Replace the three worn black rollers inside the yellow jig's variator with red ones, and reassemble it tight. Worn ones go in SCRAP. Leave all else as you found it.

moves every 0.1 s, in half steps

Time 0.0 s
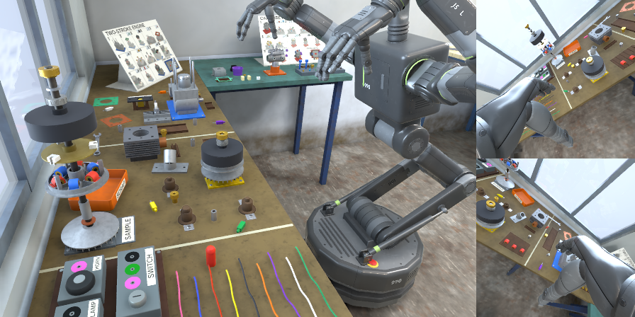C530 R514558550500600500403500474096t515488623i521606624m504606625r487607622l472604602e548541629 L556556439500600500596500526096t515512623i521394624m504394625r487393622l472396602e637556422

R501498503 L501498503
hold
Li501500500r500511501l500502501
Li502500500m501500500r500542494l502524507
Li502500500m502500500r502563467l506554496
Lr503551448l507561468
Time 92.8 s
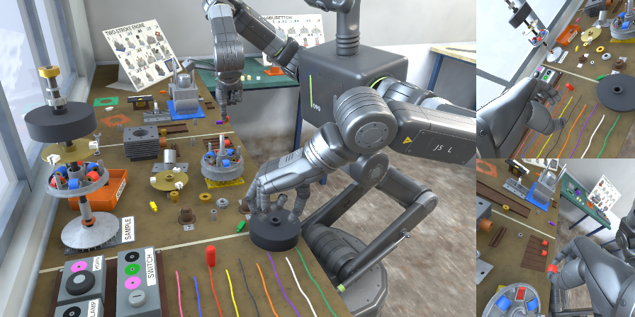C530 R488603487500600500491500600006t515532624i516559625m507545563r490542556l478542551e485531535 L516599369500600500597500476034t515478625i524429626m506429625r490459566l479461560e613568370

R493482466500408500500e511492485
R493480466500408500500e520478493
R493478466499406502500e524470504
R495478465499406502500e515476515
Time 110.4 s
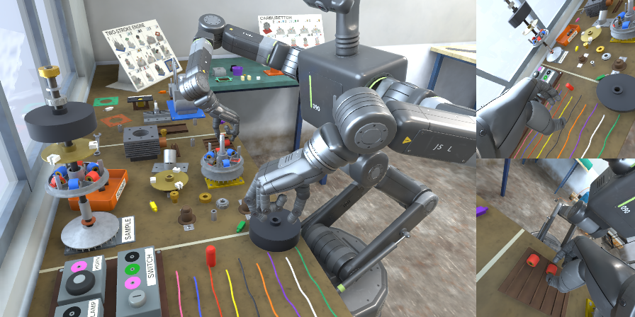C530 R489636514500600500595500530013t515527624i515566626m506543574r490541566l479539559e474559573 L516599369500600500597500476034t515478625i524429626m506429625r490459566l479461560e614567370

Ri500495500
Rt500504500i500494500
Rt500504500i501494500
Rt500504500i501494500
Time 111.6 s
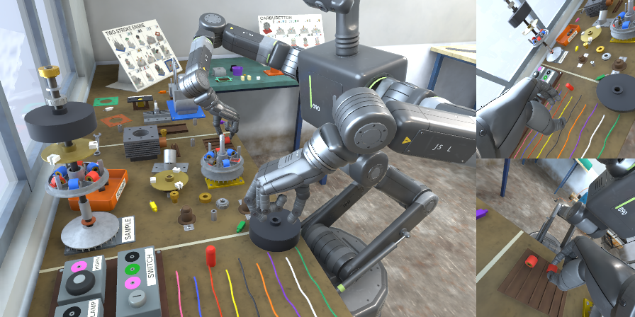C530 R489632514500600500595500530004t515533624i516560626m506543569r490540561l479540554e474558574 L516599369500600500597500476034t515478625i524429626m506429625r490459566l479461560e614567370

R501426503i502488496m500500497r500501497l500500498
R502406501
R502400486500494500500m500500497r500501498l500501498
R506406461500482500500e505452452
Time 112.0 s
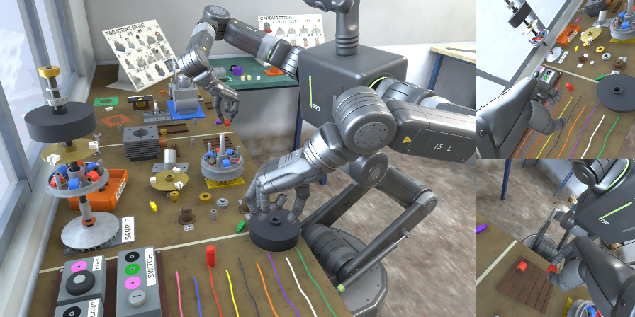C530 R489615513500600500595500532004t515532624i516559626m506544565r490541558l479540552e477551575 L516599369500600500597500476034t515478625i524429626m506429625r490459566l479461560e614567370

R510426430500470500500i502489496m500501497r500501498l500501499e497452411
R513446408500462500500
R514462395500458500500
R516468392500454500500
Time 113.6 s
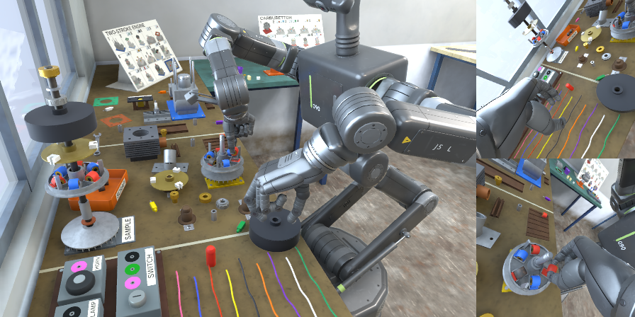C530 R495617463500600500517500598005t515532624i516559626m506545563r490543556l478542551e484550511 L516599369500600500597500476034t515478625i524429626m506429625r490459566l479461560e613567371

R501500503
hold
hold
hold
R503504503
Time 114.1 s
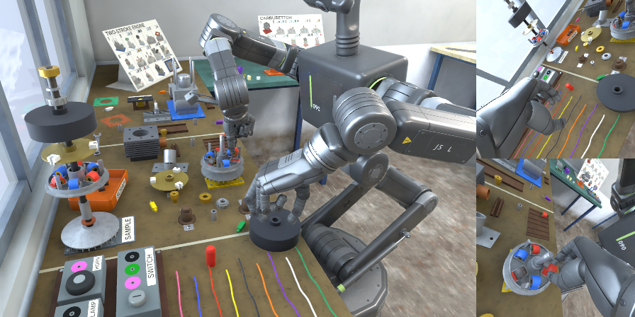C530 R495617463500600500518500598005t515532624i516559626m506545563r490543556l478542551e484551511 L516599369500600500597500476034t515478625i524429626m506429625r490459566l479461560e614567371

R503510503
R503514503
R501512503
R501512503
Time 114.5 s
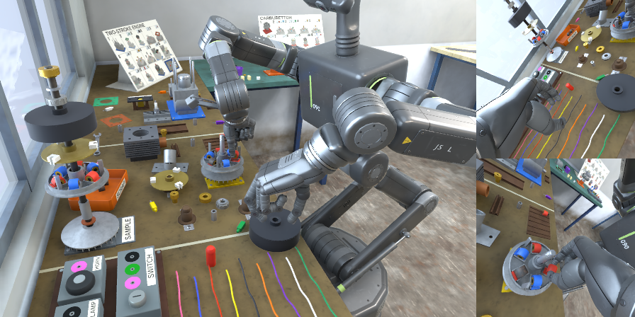C530 R496620463500600500518500598005t515532624i516559626m506545563r490543556l478542551e483552510 L516599369500600500597500476034t515478625i524429626m506429625r490459566l479461560e613567371

R501512503
R501512503
R501510503
hold
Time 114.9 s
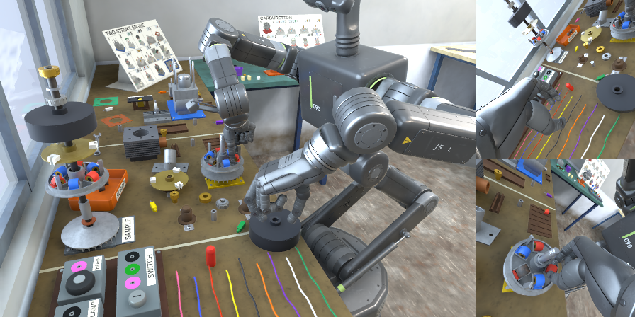C530 R496622463500600500518500598005t515532624i516559626m506545563r490543556l478542551e483553510 L516599369500600500597500476034t515478625i524429626m506429625r490459566l479461560e613567371

hold
hold
R501500503t502509498i501492498
Rt500503499i500497499
Rt500499500i500501500
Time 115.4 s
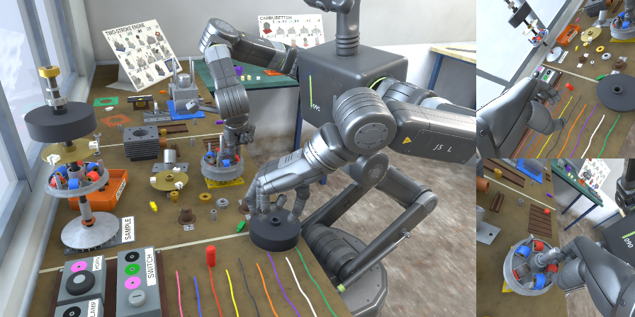C530 R496623464500600500518500598005t516532624i516560626m506545563r490543556l478542551e483554510 L516599369500600500597500476034t515478625i524429626m506429625r490459566l479461560e613567371

R501500503t500498500i500501500
Rt500498500i500502500
R501498503t500498500i500502500
R501490503t500497500i500503500
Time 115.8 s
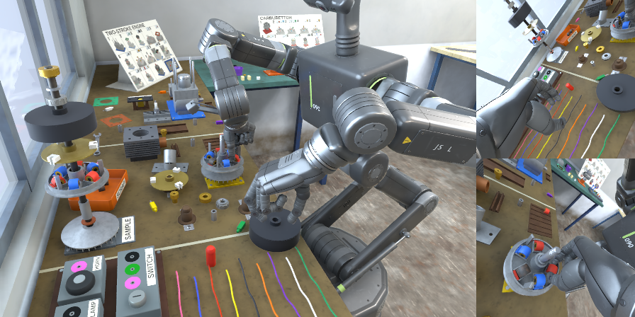C530 R496623464500600500518500598009t515530624i516562626m506545563r490543556l478542551e483554510 L516599369500600500597500476034t515478625i524429626m506429625r490459566l479461560e613567371

R501480503t500499500i500503500m500500502r500499502l500499501
R501468503m500497504r500498506l501498505
R499460502i499501500m500499507r500499504l500499504
R498454499500510500500m500500504r500499503l501498504
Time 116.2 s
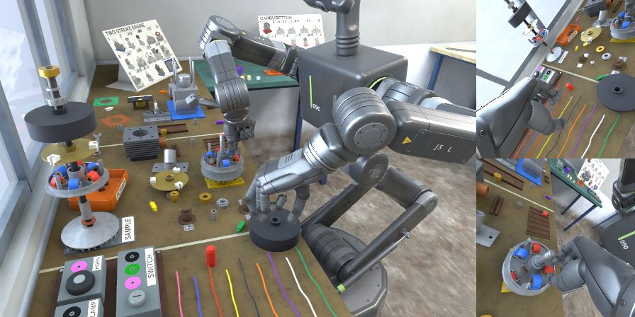C530 R496618463500600500518500598011t515528624i516565626m507542567r490541560l478540554e484551511 L516599369500600500597500476034t515478625i524429626m506429625r490459566l479461560e614567371

R498454495500526500500m500500503r501498503l501498503
R496468489500554500500m500500502r501498504l501499503
R492486483500578500500m500500502r500499503
R486498481500590500500m500500502l500500502
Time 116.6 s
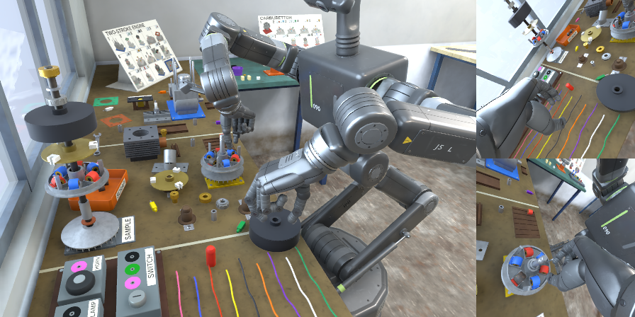C530 R495612461500600500548499588011t515528624i515565626m507543570r491539564l479539558e483550512 L516599369500600500597500476034t515478625i524429626m506429625r490459566l479461560e613567371

R483498480498594499500m500500502r500501502e485508520
R481498483497594501500m500500502l500500501e483500530
R479496489499596502500m500500502l500501501
R477498492500594500500m500501502
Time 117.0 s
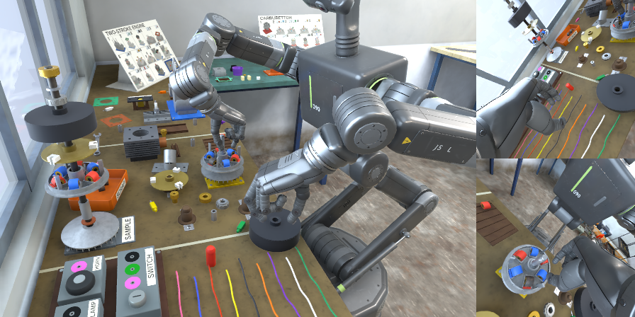C530 R491612457500600500591500542011t515528624i515565626m507543573r491540566l479539559e480551518 L516599369500600500597500476034t515478625i524429626m506429625r490459566l479461560e613567370

R476498496498594499500
R473498502498594499500
R473498506498592499500
R476502511500586500500e492476575
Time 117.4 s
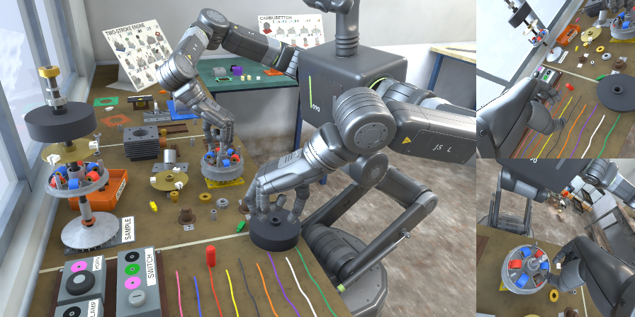C530 R485612456500600500598500479011t515528624i515565626m507543574r491540566l478539560e476549532 L516599369500600500597500476034t515478625i524429626m506429625r490459566l479461560e614567370

R478506515500576500500e499472567
R484504513498556499500
R492504509498536499500
R496500505
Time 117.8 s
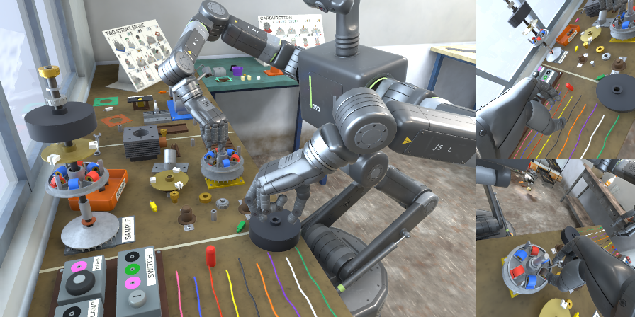C530 R482613458501600500581500442011t515528624i515565626m507543574r491540566l478539560e476545542 L516599369500600500597500476034t515478625i524429626m506429625r490459566l479461560e614567370

R498498504499506502500
hold
hold
hold
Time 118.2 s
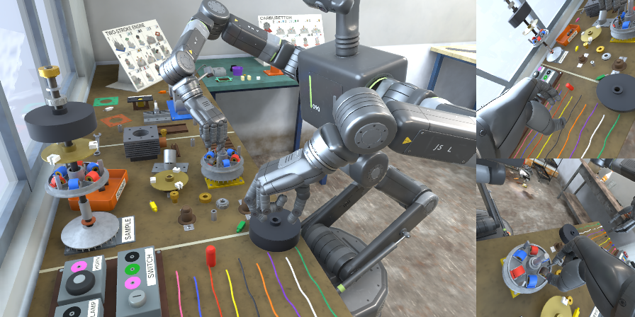C530 R482613459500600500580500440011t515528624i515565626m507543574r491540566l478539560e476544543 L516599369500600500597500476034t515478625i524429626m506429625r490459566l479461560e614567370

R501506503500498500500
R504516502
R504526502
R504530502
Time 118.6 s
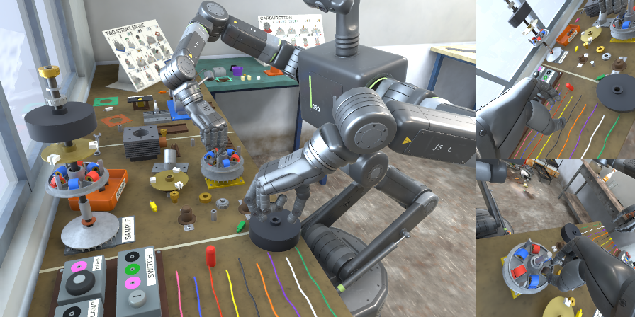C530 R482617458500600500580500440011t515528624i515565626m507543574r491540566l478539560e475546542 L516599369500600500597500476034t515478625i524429626m506429625r490459566l479461560e614567370

R501530503
R501526503
R501518503
R501512503t500503500i501496500
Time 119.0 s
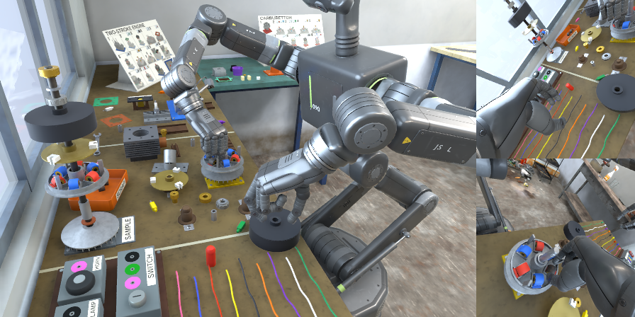C530 R482622458500600500580500440011t515528624i515565626m507543574r491540566l478539560e474548542 L516599369500600500597500476034t515478625i524429626m506429625r490459566l479461560e614567370

R501506503t500505500i501493500
Rt500505500
R501500503t500505500i501493500
Rt500504499i500495498
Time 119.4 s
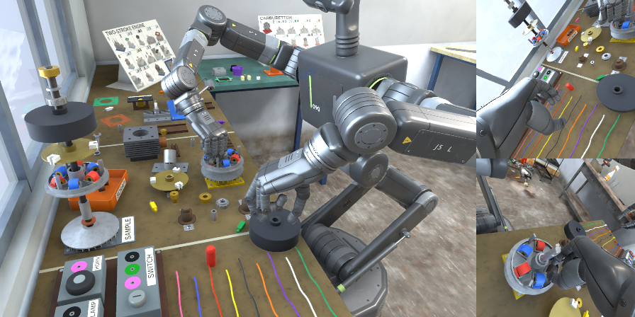C530 R482623458500600500580500440006t515532625i516560627m507544574r491540566l478539560e474549542 L516599369500600500597500476034t515478625i524429626m506429625r490459566l479461560e614567370

Rt500508497i501491496m500500498r499500498l501500498
Rt501512496i502488495m500500497r500500497
Rm500500497l501500497
Rm500500497r500500497
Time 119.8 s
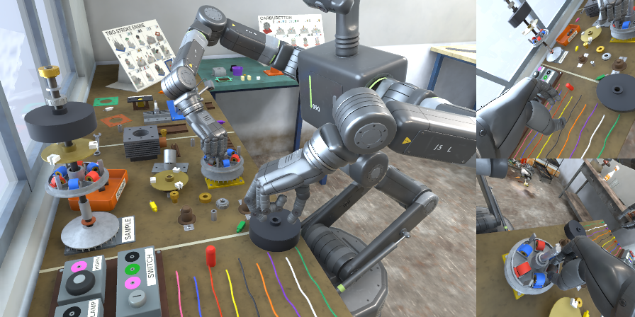C530 R482623458500600500580500440005t515532624i516559625m507544571r490540563l479539557e474549542 L516599369500600500597500476034t515478625i524429626m506429625r490459566l479461560e614567370

Rm500500497r500500497l500500498
R501494503m500500497l500500498
R501484503m500500497r500500497l500500498
R501474503
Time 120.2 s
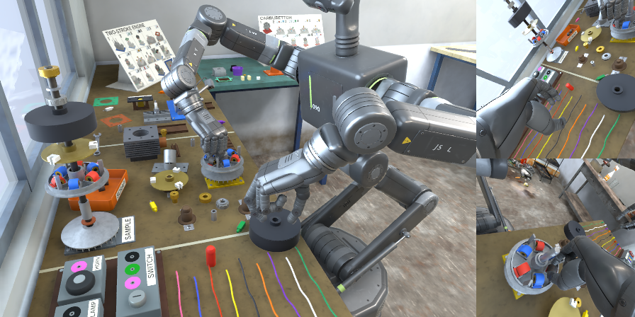C530 R482621459500600500580500440005t515532624i516559625m507544567r490540560l479540554e474548542 L516599369500600500597500476034t515478625i524429626m506429625r490459566l479461560e614567370

R501464503m500500497r500501497l500501498
R501450503500496500500
R501432503500488500500m500500497l500501498
R501418503500466500500r499501499l500501498
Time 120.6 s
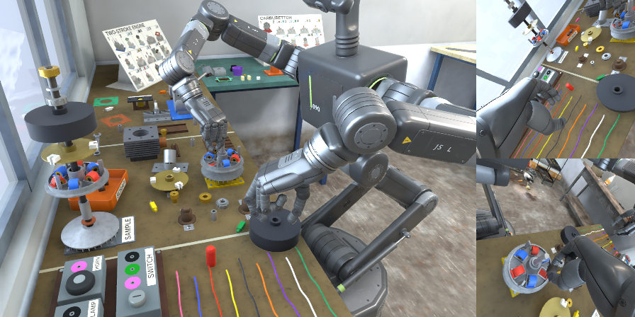C530 R482611459500600500583500445005t515532624i516559625m507544564r491541557l479541552e476545542 L516599369500600500597500476034t515478625i524429626m506429625r490459566l479461560e614567370

R501408503500438500500
R497418503500416500500m500501499r499501499l500501499
R490436502501406498500
R483464504503404499500e523516401
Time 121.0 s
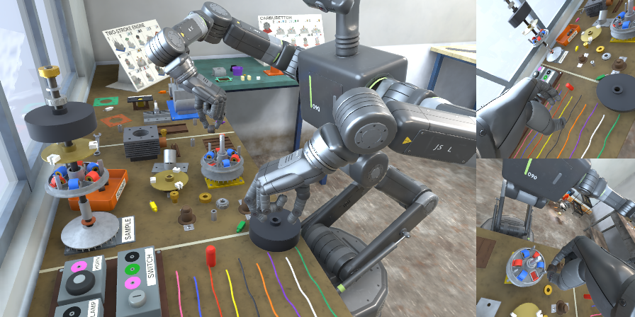C530 R481596459500600500600500497005t515532624i516559625m507545563r490542556l478542551e478545531 L516599369500600500597500476034t515478625i524429626m506429625r490459566l479461560e614567370

R478486506503406499500r500501499
R477500508502416501500
R482506507501432498500e528506434
R484506506500444500500e547472442
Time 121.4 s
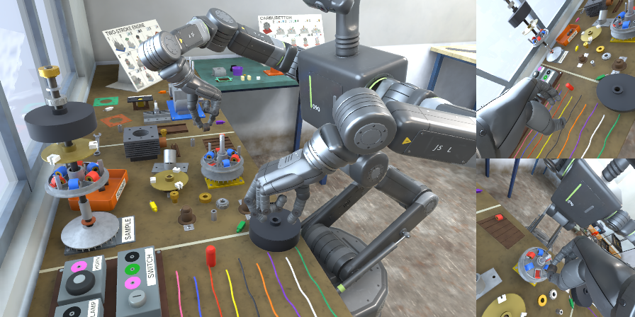C530 R476597459502600500588498548005t515532624i516559625m507545563r490543556l478542551e482548516 L516599369500600500597500476034t515478625i524429626m506429625r490459566l479461560e614567370

R486502507502448501500e573446436
R486502507502450501500e588446427
R486502507499450502500e572464437
R486504507499450502500t502512497e544486462
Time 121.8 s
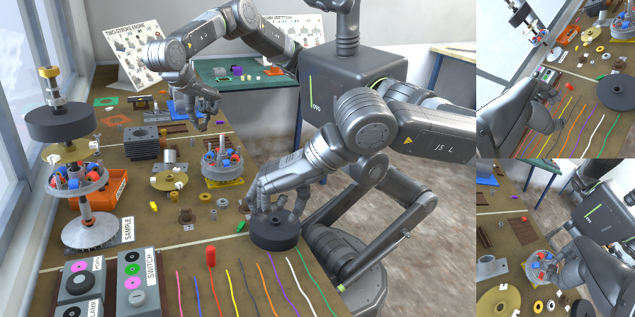C530 R474597460501600501567499574005t515532624i516559625m507545563r490543556l478542551e496538504 L516599369500600500597500476034t515478625i524429626m506429625r490459566l479461560e614567371

R481504509499446502500e519498480
R473504506500434500500e513504480
R465506500503418499500e508510486
R453506493504408500500e492520494
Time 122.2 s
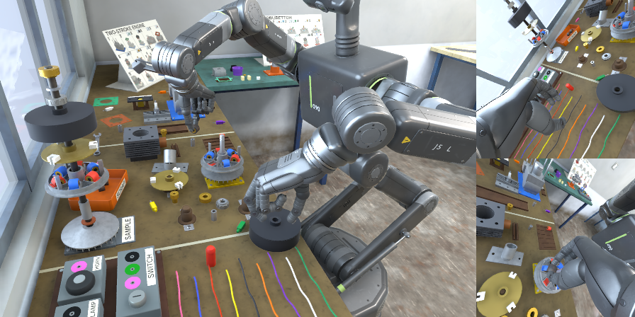C530 R468599460501600502525498597005t515532624i516559625m507545563r490543556l478542551e500538501 L516599369500600500597500476034t515478625i524429626m506429625r490459566l479461560e613567370

R441508486502406501500e472528505
R423512478502408501500e465540511
R410514470502408501500e461550509
R402514465501408503500e460552507
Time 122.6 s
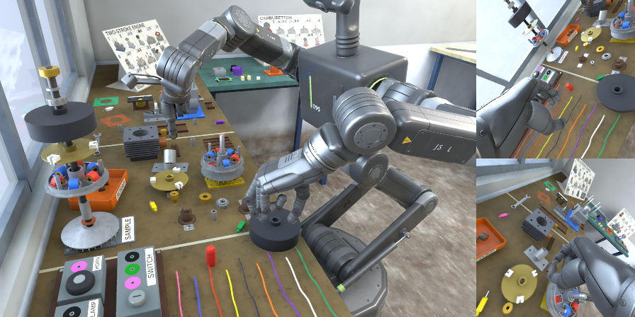C530 R452601455500600504463497593005t515532624i516559625m507545563r490543556l478542551e493545502 L516599369500600500597500476034t515478625i524429626m506429625r490459566l479461560e613567370

R399514461501406503500e459548515
R398514463500406504500e457548525 Le500500500
R397514462500406504500e455552533
R397514462498406504500e456552536
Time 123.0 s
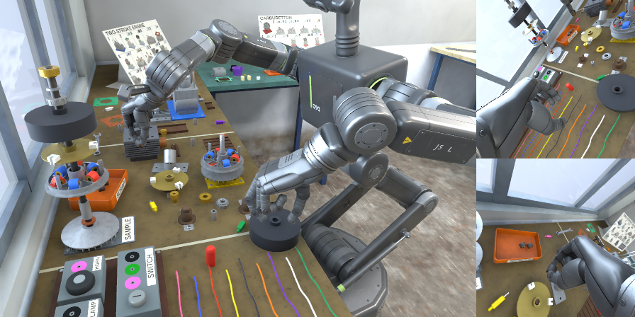C530 R432604447496600503415495552005t515532624i516559625m507545563r490543556l478542551e485554506 L516599369500600500597500476034t515478625i524429626m506429625r490459566l479461560e614567371

R396514464498406504500e463544534
R396514464498406504500e472540525
R398516463498408504500
R415536470497424503500
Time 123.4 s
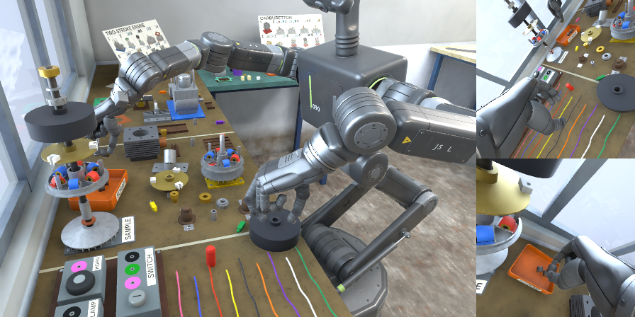C530 R412608439495600501400495493005t515532624i516559625m507545563r490543556l478542551e480562511 L516599369500600500597500476034t515478625i524429626m506429625r490459566l479461560e614567371

R436556477497442503500
R463570489497466503500
R485572496
R497556503
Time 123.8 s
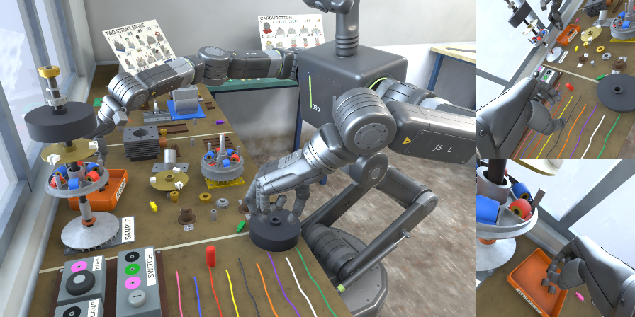C530 R406621437494600499404494473005t515532624i516559625m507545563r490543556l478542551e479572509 L516599369500600500597500476034t515478625i524429626m506429625r490459566l479461560e614567371

R503538503
R503516503t502512496i501489497
hold
R501498503
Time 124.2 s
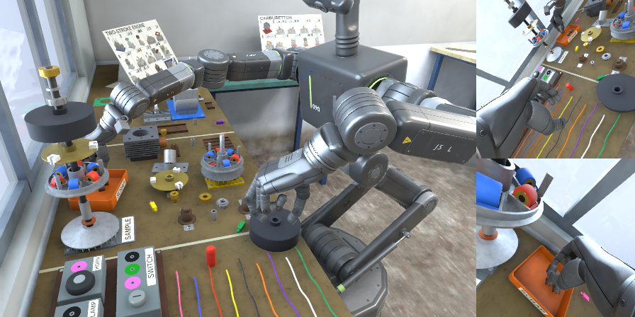C530 R406625437493600498404493473005t516533624i515560626m507545563r490543556l478542551e478574510 L516599369500600500597500476034t515478625i524429626m506429625r490459566l479461560e614567371

hold
hold
R503504503
R502514505
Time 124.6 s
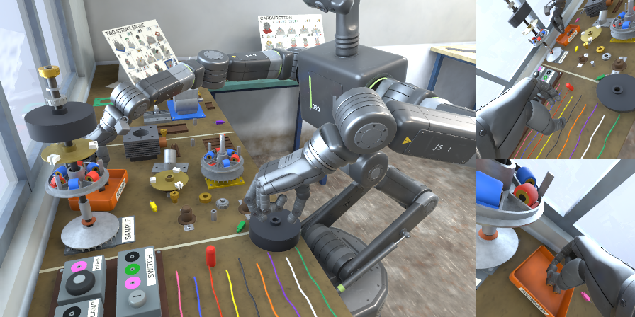C530 R406625437493600498404493473005t516533624i515560626m507545563r490543556l478542551e478575510 L516599369500600500597500476034t515478625i524429626m506429625r490459566l479461560e614567371

R502530505
R502542505
R503542503
R503532503
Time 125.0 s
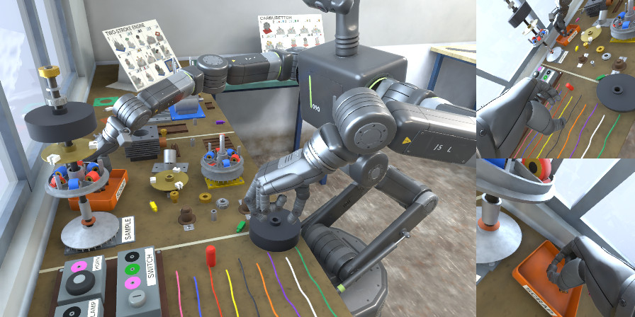C530 R406633437494600498404493473005t516533624i515560626m507545563r490543556l478542551e478578510 L516599369500600500597500476034t515478625i524429626m506429625r490459566l479461560e614567371

R503518503
R503510503t501508498i502490497
R501504503t500503499i500497499
Rt500499500i500501500
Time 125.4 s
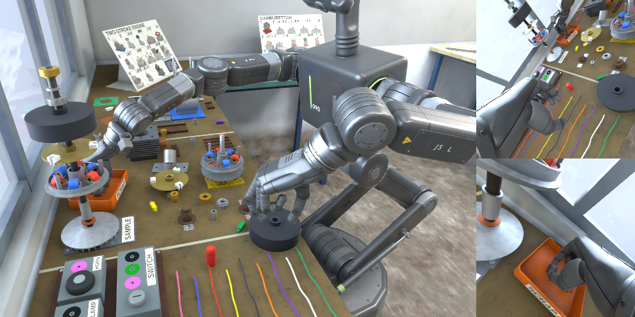C530 R406636437494600498404493473006t516532624i515561626m507545563r490543556l478542551e478580510 L516599369500600500597500476034t515478625i524429626m506429625r490459566l479461560e614567371

Rt500499500i500501500
Rt500498500i500502500
Rt500498500i499502500
Rt500495500i499507500m500500502r500499501l500499501
